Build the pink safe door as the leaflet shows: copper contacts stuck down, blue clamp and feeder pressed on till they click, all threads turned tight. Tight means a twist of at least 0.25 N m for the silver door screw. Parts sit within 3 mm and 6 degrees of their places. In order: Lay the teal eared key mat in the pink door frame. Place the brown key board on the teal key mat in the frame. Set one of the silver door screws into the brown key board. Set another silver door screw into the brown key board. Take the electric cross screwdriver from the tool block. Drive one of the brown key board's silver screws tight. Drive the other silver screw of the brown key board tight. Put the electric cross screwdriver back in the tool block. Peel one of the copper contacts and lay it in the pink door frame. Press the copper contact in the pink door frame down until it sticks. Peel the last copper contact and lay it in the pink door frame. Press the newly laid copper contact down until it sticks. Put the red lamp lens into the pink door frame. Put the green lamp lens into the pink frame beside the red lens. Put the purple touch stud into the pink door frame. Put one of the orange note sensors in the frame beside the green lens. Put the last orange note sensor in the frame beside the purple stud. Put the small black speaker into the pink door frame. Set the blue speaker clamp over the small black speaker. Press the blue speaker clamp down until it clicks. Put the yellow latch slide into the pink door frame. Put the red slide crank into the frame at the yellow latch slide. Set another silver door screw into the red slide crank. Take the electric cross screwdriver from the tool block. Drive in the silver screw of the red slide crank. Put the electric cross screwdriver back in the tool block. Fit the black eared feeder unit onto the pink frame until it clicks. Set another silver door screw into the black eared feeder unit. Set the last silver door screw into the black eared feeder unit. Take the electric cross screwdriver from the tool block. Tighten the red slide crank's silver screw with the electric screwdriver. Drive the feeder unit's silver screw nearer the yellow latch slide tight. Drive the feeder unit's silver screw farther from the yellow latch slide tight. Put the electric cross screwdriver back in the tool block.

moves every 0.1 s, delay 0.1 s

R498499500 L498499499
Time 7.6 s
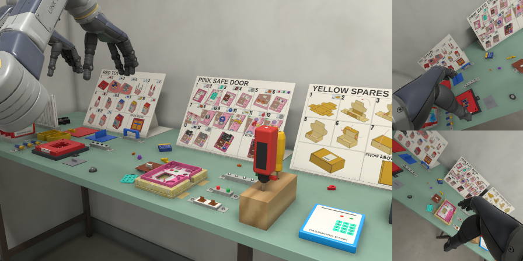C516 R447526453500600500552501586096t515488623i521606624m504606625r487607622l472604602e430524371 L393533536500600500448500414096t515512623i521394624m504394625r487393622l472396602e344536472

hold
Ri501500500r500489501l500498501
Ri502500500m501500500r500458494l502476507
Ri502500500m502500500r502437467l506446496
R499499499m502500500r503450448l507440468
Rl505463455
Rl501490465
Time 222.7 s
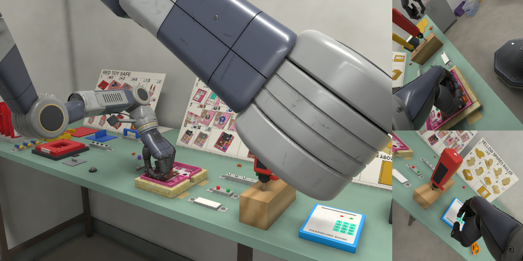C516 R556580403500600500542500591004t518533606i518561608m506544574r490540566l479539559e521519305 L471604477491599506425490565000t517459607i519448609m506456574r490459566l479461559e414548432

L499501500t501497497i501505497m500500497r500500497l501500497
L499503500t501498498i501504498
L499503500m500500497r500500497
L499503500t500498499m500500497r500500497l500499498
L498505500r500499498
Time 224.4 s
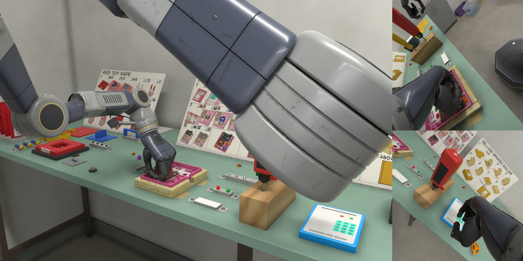C516 R555580403500600500542500591004t518533606i518561608m506544574r490540566l479539559e522519306 L471605476492600506425491565000t518460605i520450606m506455563r490457556l478458551e414548433

Lt502485492i503512492
Lt502490495i502508496m500499497r500499498l500499498
L497509500t501492496i501506497m500501500l500501500
L497507500t500499499i500497500m500501502r500500503l501502502
L497503500t500508502i499488502m500500509r500503508l501503508
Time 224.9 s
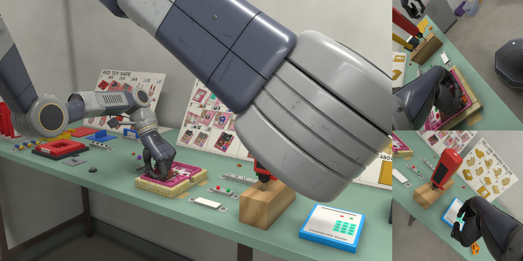C516 R556580403500600500542500591004t518533606i518561608m506544574r490540566l479539559e522519305 L471606477492600506425490565000t518461604i520449604m506455562r490456556l478459551e414548433

L497499499t500511503i498485503m500501513r500504511
L498493499t500509502i498485505
L498487498i498489503
L497479496501499500500t500501500i499498501l500500502
L495473492500497500500t500499500i500502500e499503491
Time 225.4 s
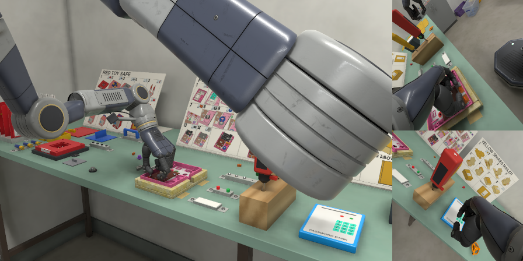C516 R556580403500600500542500591004t518533606i518561608m506544574r490540566l479539559e521519305 L470599476492599506424489564011t518471606i518433609m506456574r490460566l478461558e414549431

L489475483499492499500i500504499
L483484470499486499500l501500501
L485492463499482499500
L496496463499481499500
L512498467499481499500
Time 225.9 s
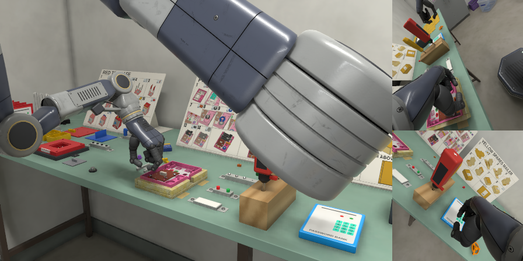C516 R555580403500600500542500591004t518533606i518561608m506544574r490540566l479539559e522519305 L466592461492600503410491543008t518469606i518436608m506456574r490460566l479461559e401555417

L527500470500481498500
L535500475500481498500
L537500480500481498500
L536501490500481498500
L534502501500481497500
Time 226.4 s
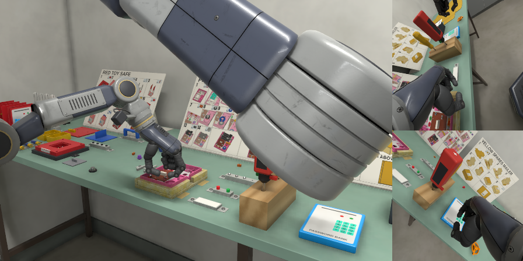C516 R556580403500600500542500591004t518533606i518561608m506544574r490540566l479539559e522519305 L486592449494600500400494505008t518469606i518436608m506456574r490460566l479461559e398555413

L532502513500481497500
L529503525500481498500
L529504533501481498500
L528504537501481498500
L528503538501481498500t500499500
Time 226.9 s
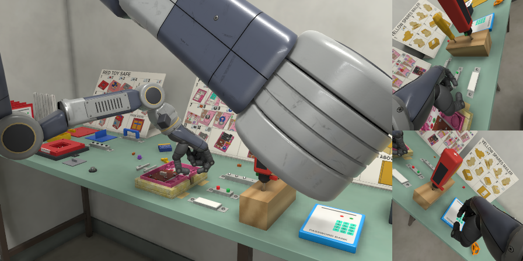C516 R556580403500600500542500591004t518533606i518561608m506544574r490540566l479539559e522519305 L501594462498600499404497473008t518469606i518436608m506456574r490460566l479461559e411552418

L527503538501481498500
L522503532501484498500e529486509
L514502522501489499500
L507501511501494499500
hold
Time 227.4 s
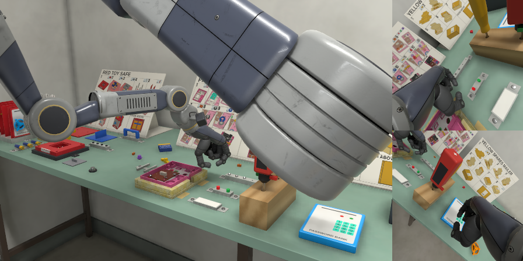C516 R556580403500600500542500591004t518533606i518561608m506544574r490540566l479539559e521519305 L513596476500600500413500450007t518468606i518436608m506456574r490460566l479461559e424546422

L498499501
hold
hold
hold
L502508493
L506516486
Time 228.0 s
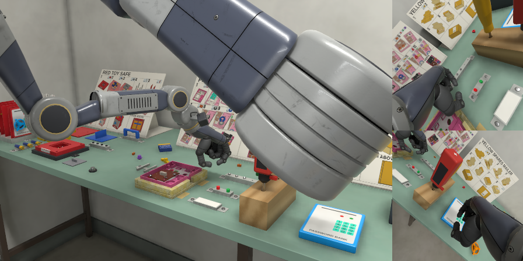C516 R556580403500600500542500591004t518533606i518561608m506544574r490540566l479539559e521519305 L513597476500600500413500450007t518468606i518436608m506456574r490460566l479461559e424546422

L507520484
L506520487
L503518492
L500513497
L499507500
